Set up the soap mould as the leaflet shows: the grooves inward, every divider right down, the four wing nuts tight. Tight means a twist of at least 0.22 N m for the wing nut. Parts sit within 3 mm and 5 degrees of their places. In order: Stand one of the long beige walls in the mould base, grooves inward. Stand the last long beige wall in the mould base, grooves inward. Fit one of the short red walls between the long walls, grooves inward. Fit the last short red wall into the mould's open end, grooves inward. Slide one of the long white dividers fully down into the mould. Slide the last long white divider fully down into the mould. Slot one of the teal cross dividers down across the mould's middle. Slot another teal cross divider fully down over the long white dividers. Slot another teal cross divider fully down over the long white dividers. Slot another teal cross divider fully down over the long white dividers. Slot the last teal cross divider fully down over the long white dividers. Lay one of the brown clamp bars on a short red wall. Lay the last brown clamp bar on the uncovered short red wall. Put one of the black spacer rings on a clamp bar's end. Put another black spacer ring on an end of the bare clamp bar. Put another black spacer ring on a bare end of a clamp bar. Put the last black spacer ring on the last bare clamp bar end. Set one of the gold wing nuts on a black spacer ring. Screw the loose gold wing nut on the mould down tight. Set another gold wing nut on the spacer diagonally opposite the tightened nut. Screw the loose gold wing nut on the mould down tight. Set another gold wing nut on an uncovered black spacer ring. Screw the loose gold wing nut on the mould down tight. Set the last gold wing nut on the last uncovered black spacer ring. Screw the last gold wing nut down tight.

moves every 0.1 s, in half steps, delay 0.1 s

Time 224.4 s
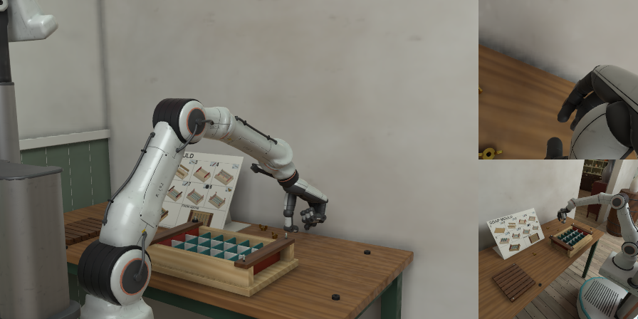C509 R553625646499600499582502557014t525541655i525592656m509562605r486557593l470556584e469528547

R602518478502512497500
R604518479500512496500
R603518481500512496500
R600518481502512497500
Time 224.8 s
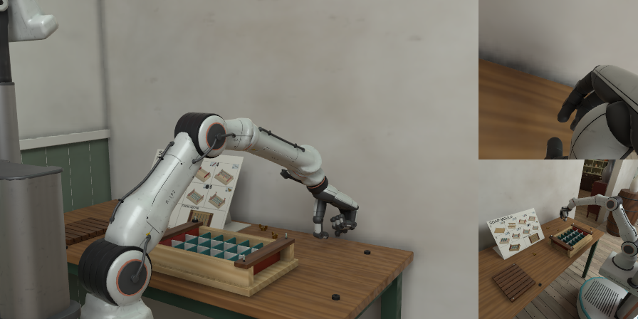C509 R573629642499600500586501550014t525541655i525592656m509562605r486557593l470556584e478536550

R593516481503510495500
R579516484502510494500
R550520489
R525524495500504496500
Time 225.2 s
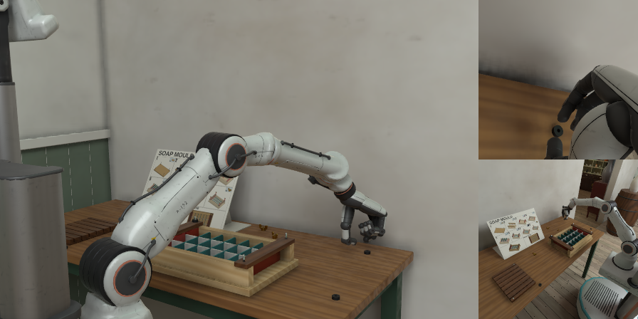C509 R593633639500600500590500543014t525541655i525592656m509562605r486557593l470556584e489548553

R508514498
hold
R497498501
hold
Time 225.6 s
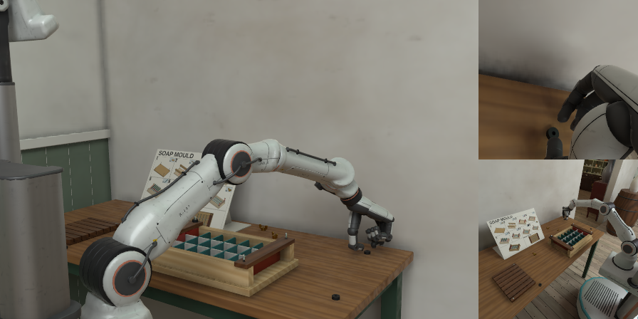C509 R597636638501600500591499542014t525541655i525592656m509562605r486557593l470556584e491551553

hold
hold
R497498501
hold
R497498501
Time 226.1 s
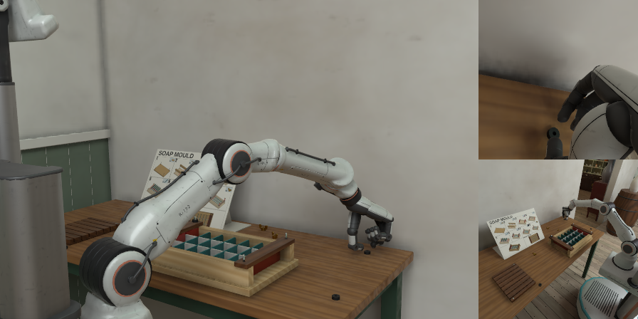C509 R597636638502600501591498542014t525541655i525592656m509562605r486557593l470556584e491550553

hold
hold
hold
R499506497
R499514497
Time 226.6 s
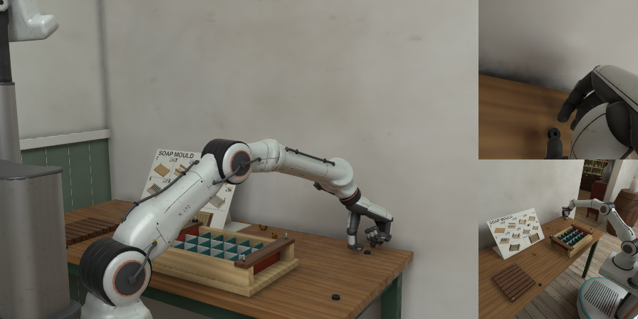C509 R597636638502600501591498542014t525541655i525592656m509562605r486557593l470556584e491551554

R499516497
R500510500
R500506500
R498504499
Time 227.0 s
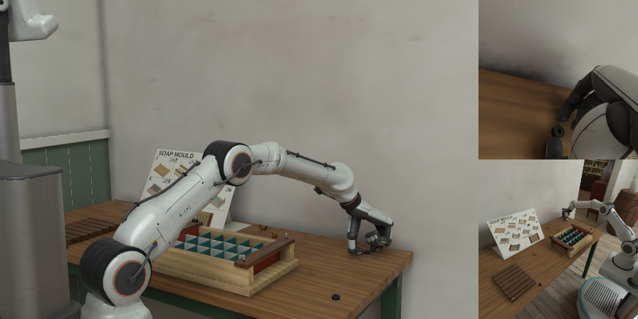C509 R597640638502600500591498542014t525541655i525592656m509562605r486557593l470556584e491552554

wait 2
Rt500502500i500498500
Rt500504500i500496500
hold
Rt500504500i501496500
Ri501496501
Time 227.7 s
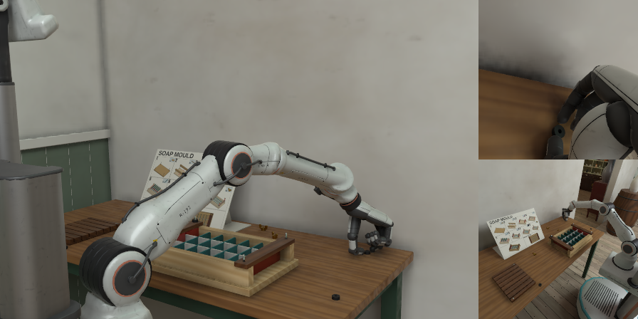C509 R597640638502600501591498542010t525544654i525589656m509562605r486557593l470556584e492552554

hold
Rt500502501i500496501
Rt500503500i500495500
Rt500504500
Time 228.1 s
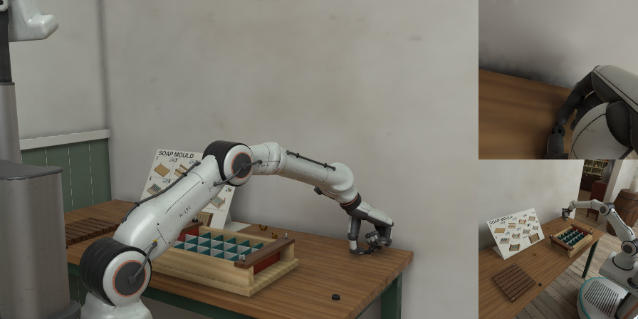C509 R597640638502600501591498542005t525547655i526584657m509562605r486557593l470556584e492552554

Rt500501499i500499499
Rt501505497i501495497m500500497r500501497l500500498
Rt501509495i501492495m500499495r500500496l501500496
Ri502491496r500500496l501501496
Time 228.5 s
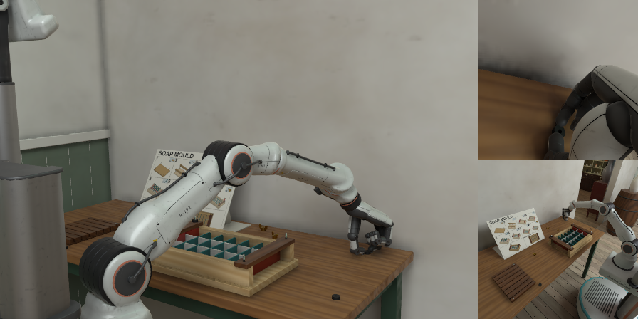C509 R597640638502600501591498542003t525548654i526583656m509562603r486557592l470556583e492552554

R497496498t501510496i502490496m500500495r500500496l501501496
R497486498m500500495r500500496l501501497
R498474499r500501496l500501497
R500462500m500500496r500501496l500501497
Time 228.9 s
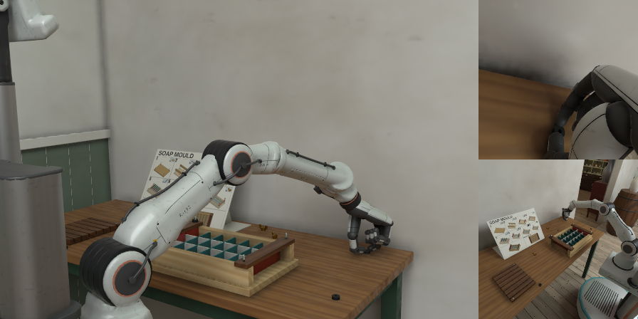C509 R597639638502600500591498542003t525548654i526583657m509561596r486557587l470557578e491551554

R498462499m500500496r499501496l500501497
R498466499
R498480499m500501497r499501497l500501497
hold
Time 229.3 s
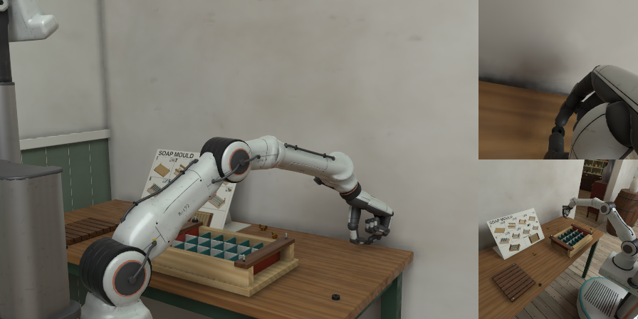C509 R597631638502600501591498542003t525548654i526583657m509561592r486558582l469558575e490549553

R498498499m500502498r500502498l500501498
hold
R495494497
R478488490500498500500m500501499r500502499
R456482483500496500500
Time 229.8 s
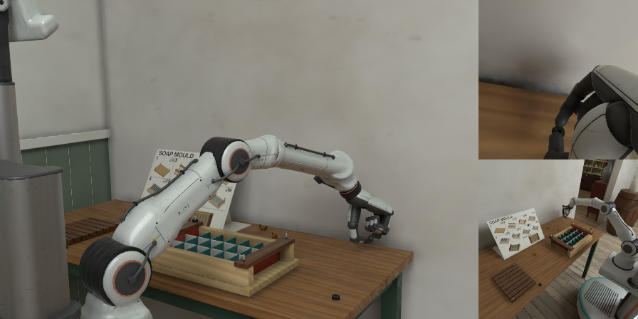C509 R597631638502600500591498542004t525548654i526583657m509564590r486560580l469560572e490549553

R440476478501496498500
R433474475501496498500
R429472473500494500500
R430472472497494501500
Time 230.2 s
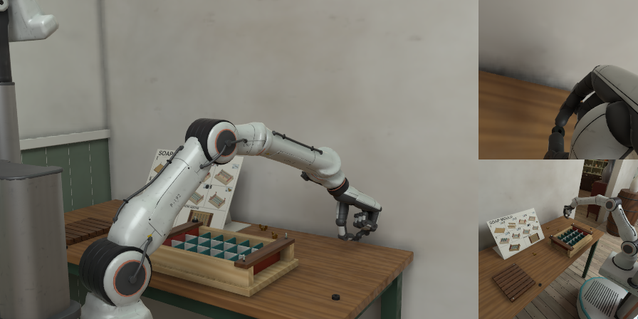C509 R585627634503600502590496544004t525548654i526583657m509564589r486561579l469560572e481536547

R432472473497496501500
R431474474499496502500
R429474473499494502500
R429472473498494499500
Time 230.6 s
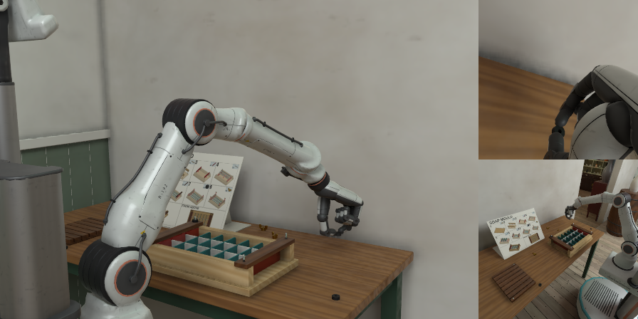C509 R570621628505600502588495548004t525548654i526583657m509564589r486561579l469560572e470524539

R431472474498494499500
R432472473499494502500
R432474473499494502500
R431472474
